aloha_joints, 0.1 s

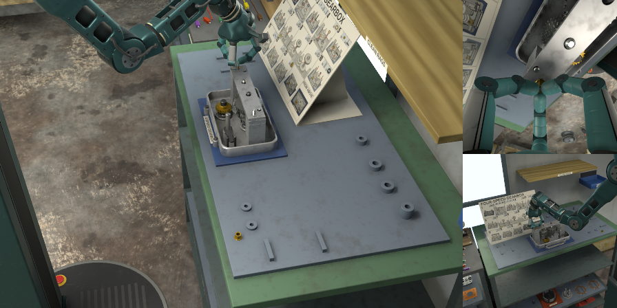R joints -29 25 86 -15 -74 -158, 531 219 1004, 1 0 -100, -99 -11 -1, 7, tips 0 -11 135, 10 6 135, -11 7 137. Torso joints 830. Base. Camera 258 -1169 1941, 13 73 -66, 98 -19 -1
[-0.509, 0.444, 1.499, -0.267, -1.288, -2.750, 0.05, 0.000, -0.011, 0.135, 0.010, 0.006, 0.135, -0.011, 0.007, 0.137, 0.830, 0.000, 0.000, 0.000]

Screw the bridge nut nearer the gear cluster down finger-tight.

[-0.570, 0.512, 1.345, -0.558, -1.429, -2.242, 0.06, 0.000, -0.012, 0.136, 0.011, 0.006, 0.137, -0.011, 0.006, 0.136, 0.829, 0.000, 0.000, 0.000]
